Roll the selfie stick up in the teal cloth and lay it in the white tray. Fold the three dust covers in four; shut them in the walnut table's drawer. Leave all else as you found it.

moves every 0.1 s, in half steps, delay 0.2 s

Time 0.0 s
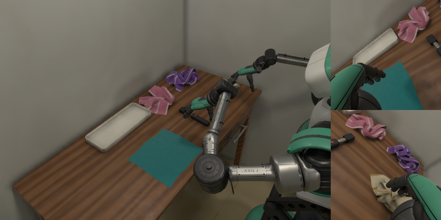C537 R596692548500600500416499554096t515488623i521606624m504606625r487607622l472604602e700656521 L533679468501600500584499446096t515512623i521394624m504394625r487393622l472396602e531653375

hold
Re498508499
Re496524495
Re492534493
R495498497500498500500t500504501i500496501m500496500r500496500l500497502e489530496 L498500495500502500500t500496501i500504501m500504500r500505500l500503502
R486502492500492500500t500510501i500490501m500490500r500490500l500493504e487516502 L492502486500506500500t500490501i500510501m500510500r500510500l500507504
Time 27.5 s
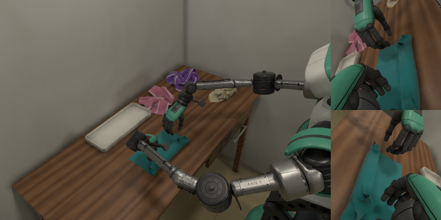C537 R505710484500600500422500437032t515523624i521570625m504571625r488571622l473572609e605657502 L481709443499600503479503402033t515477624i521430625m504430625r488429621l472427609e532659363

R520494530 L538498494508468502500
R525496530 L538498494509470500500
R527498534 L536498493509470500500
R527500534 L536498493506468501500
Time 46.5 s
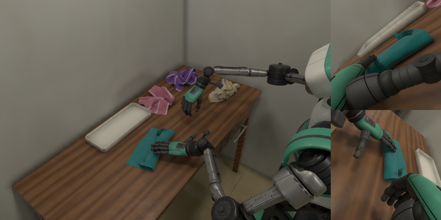C537 R529707515500600500422500437032t515523624i521570625m504571625r488571622l473572609e628659522 L501733461470595512587532463096t622498532i527357597m504347602r482356598l460377585e547686360

L498500499
L498502499
L498504499
L499504502
L496506503
L491506504
L488504505
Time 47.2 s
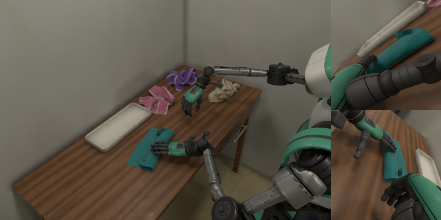C537 R529707515500600500422500437032t515523624i521570625m504571625r488571622l473572609e628659522 L501734461470595512587532463096t622498532i526356597m504347602r482355597l460377585e547686361

L488502505
L489500503500500500500
L491498504
L490500506502500501500
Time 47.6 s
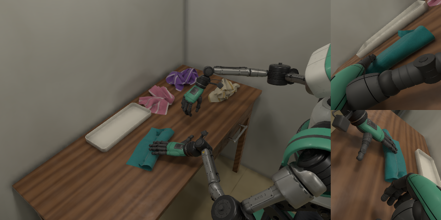C537 R529707515500600500422500437032t515523624i521570625m504571625r488571622l473572609e628659522 L498735462470595512587533463096t622498532i526355596m504347602r482355597l460377585e547686362

L488500505
L488502505
L500500500
hold
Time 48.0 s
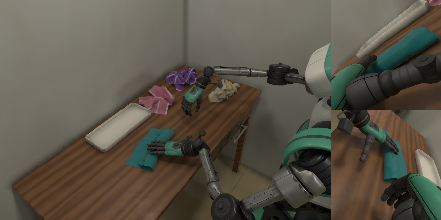C537 R529707515500600500422500437032t515523624i521570625m504571625r488571622l473572609e628659522 L496735463469594513587533463096t622498532i526356597m504347602r482355598l460377585e546686364

hold
hold
hold
hold
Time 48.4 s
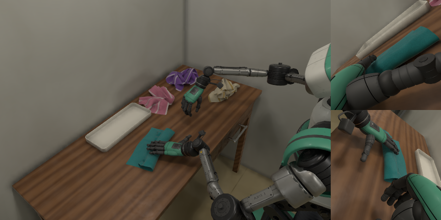C537 R529707515500600500422500437032t515523624i521570625m504571625r488571622l473572609e628659522 L496735463469594513587533463096t622498532i526356597m504347602r482355598l460377585e547686363

hold
L500502500
L497504501
L497506501
L500506500
L500506500
hold
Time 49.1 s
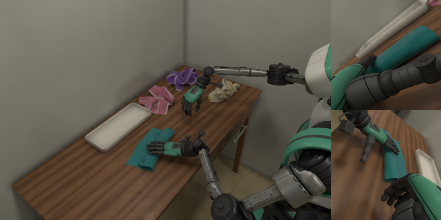C537 R529707515500600500422500437032t515523624i521570625m504571625r488571622l473572609e628659522 L496736463469594513587534463096t622498532i526356597m504347602r482355598l460376584e547687363

hold
L497506501
L494506503
L492504502
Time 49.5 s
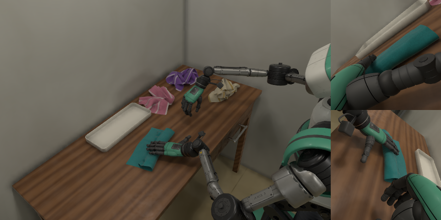C537 R529707515500600500422500437032t515523624i521570625m504571625r488571622l473572609e628659522 L496736463469594513587534463096t622498532i526356596m504347602r482355598l460376584e547687364

L492502502
L491502504
L491504504
L492502502
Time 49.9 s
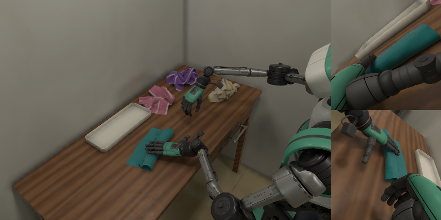C537 R529707515500600500422500437032t515523624i521570625m504571625r488571622l473572609e628659522 L494736463469594513587534463096t622498532i526356597m504347602r482355598l460376583e547687364

L492502502500500500500
L491502504
L491500504
L491500504
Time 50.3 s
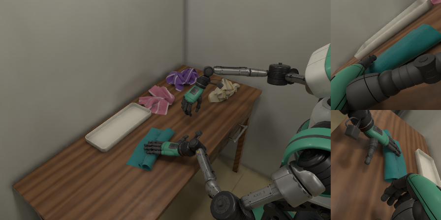C537 R529707515500600500422500437032t515523624i521570625m504571625r488571622l473572609e628659522 L492737464469594513587534463096t622498532i526356597m504347602r482355598l460376584e546686366

L491502504
L491502504502500501500
L489504503
L488504505
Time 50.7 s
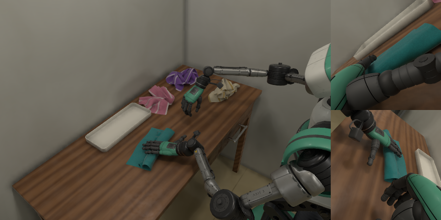C537 R529707515500600500422500437032t515523624i521570625m504571625r488571622l473572609e628659522 L490737465469594513587534463096t622498532i526356597m504347602r482355598l460377585e546686367

L488504505
L491506504
L491506504
L489506503
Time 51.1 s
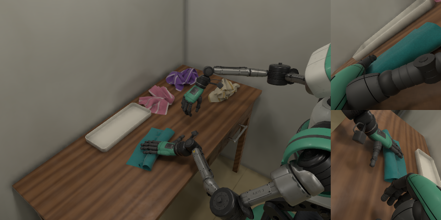C537 R529707515500600500422500437032t515523624i521570625m504571625r488571622l473572609e628659522 L488738466468594513587534463096t622498532i526356597m504347602r482355598l460377585e546686369

L489506503
L491504504
L492502502500500500500
L492504502
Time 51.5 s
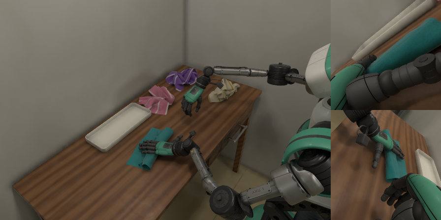C537 R529707515500600500422500437032t515523624i521570625m504571625r488571622l473572609e628659522 L485739467468594513586535463096t622498532i526356597m504347602r482355598l460377585e546686371

L491504504
L494502503
hold
hold
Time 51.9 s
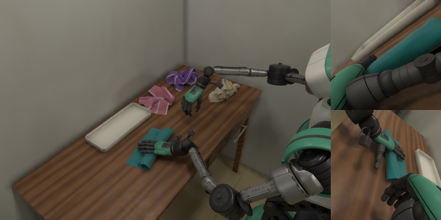C537 R529707514500600500422500437032t515523624i521570625m504571625r488571622l473572609e628659522 L484739468468594513586535463096t622498532i526356597m504347602r482355598l460377585e546686372

hold
hold
L500494500
L500488500
L500478500
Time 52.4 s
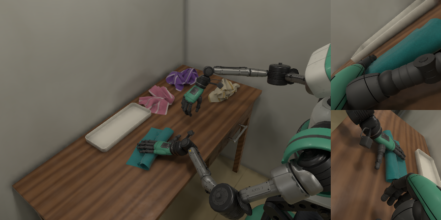C537 R529707515500600500422500437032t515523624i521570625m504571625r488571622l473572609e628659522 L483739468468594513586535463096t622498532i526356597m504347602r482355598l460377585e546686373

L504474497502502501500
L505478496
hold
hold
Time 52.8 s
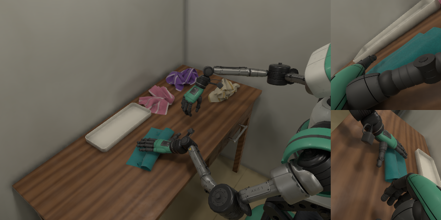C537 R529707515500600500422500437032t515523624i521570625m504571625r488571622l473572609e628659522 L483735468468594514586535463096t622498532i526356597m504347602r482355598l460377585e545685371

L500500500
L500500500
L500502500
L497506501
L497508501
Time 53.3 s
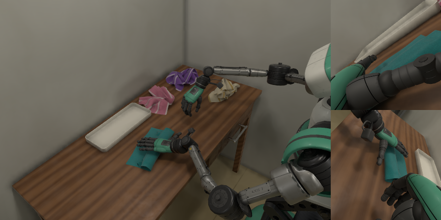C537 R529707515500600500422500437032t515523624i521570625m504571625r488571622l473572609e628659522 L484734468468594514586535463096t622498532i526356597m504347602r482355598l460377585e545685370

L497506501
L499506502
L499504502
L498504499
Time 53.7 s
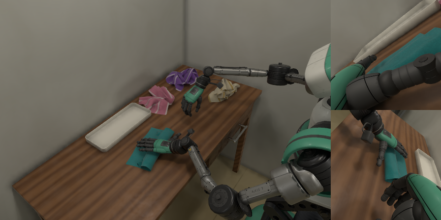C537 R529707515500600500422500437032t515523624i521570625m504571625r488571622l473572609e628659522 L483736468468594514586535463096t622498532i526356597m504347602r482355598l460377585e546685371

L497506501
L497506501
L499506502
L499506502
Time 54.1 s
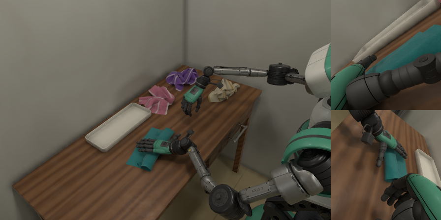C537 R529707515500600500422500437032t515523624i521570625m504571625r488571622l473572609e628659522 L483737468468594514586535463096t622498532i526356597m504347602r482355598l460377585e546686372

L499506502
L498504499
L498504499
hold
